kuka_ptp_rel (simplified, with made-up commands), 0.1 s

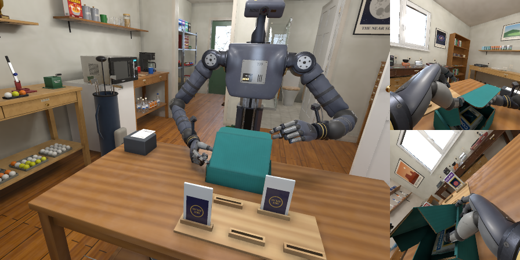R joints 3 38 -36 99 30 5 92, 516 -105 78, 31 94 -10, 95 -32 -5, 57, tips 15 -2 125, 16 96 125, 6 44 74, -10 40 66, -21 39 60. L joints 13 44 -23 105 122 -34 -31, 502 112 204, 3 -89 -45, -79 26 -56, 32, tips 15 -15 124, 15 -79 125, 6 -44 74, -10 -40 66, -21 -39 59. Torso joints 690. Base. Camera 1274 31 477, -90 -26 -35, -29 96 3

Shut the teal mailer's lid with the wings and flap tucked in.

R: PTP_REL {A1 0.05, A2 0.01, A3 -0.04, A4 -0.06, A5 0.02, A6 0.02, A7 0.02}
R: GRIP(57.1)
L: PTP_REL {A1 4.61, A2 2.26, A3 -4.75, A4 1.37, A5 -5.40, A6 2.04, A7 6.94}
L: GRIP(32.3)
